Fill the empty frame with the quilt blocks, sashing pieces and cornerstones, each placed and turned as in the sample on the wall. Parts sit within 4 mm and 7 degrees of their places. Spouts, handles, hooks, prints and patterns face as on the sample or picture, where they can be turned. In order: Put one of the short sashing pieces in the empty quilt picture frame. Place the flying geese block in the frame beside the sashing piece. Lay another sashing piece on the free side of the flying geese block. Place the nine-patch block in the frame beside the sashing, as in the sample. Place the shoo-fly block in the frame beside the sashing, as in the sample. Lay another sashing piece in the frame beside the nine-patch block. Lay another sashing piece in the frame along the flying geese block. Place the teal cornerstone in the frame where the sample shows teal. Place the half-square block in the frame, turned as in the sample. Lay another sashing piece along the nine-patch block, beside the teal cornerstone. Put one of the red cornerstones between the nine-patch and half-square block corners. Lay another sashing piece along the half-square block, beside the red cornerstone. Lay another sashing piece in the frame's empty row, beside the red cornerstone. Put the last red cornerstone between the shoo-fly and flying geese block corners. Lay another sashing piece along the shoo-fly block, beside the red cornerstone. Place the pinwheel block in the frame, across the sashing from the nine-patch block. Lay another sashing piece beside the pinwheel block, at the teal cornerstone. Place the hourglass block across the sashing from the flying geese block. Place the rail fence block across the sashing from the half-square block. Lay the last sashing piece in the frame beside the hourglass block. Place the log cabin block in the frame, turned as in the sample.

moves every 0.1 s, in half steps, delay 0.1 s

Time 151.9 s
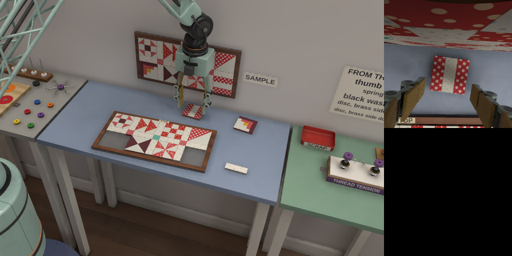C542 R510728539500600500593500463088e439561494

R500536500
R500538500
R500522500
R500508500
R500504500500500500483
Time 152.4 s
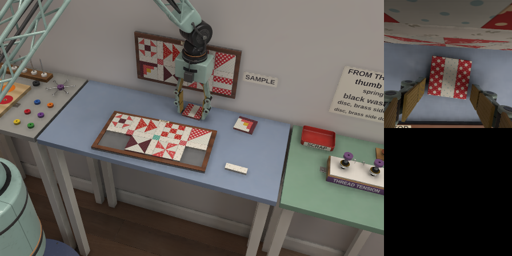C542 R510734539500600500593500463088e442564495

hold
hold
hold
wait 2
R500498500500500500495
R500488500
